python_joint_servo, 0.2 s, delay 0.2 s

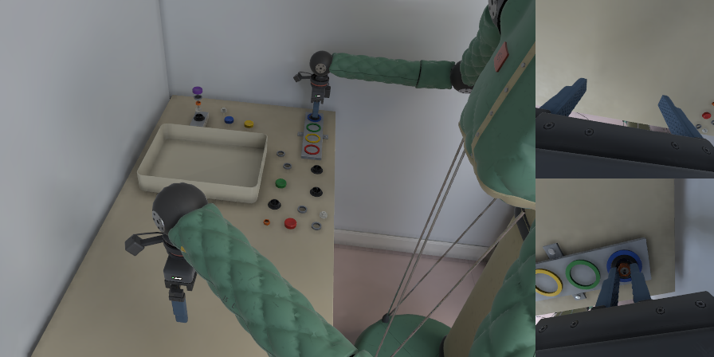R joints -17 42 14 100 44 -90 -3, 493 -666 838, 0 0 -100, 0 -100 0, 18. L joints 47 57 -54 107 68 -94 42, 717 368 1075, 0 0 -100, 0 -100 0, 110. Torso joints 917. Base. Camera 543 867 1803, 6 -75 -65, -99 -12 4
right.servo_j([-0.293, 0.737, 0.239, 1.745, 0.766, -1.564, -0.055])
right.gripper.move(0.018)
left.servo_j([0.817, 0.994, -0.945, 1.875, 1.192, -1.644, 0.741])
left.gripper.move(0.110)
torso.move(0.917)
base.move(0.000, 0.000, 0.000)

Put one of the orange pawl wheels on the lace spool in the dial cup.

right.servo_j([-0.294, 0.736, 0.240, 1.746, 0.766, -1.563, -0.056])
right.gripper.move(0.033)
left.servo_j([0.817, 0.995, -0.945, 1.878, 1.193, -1.644, 0.742])
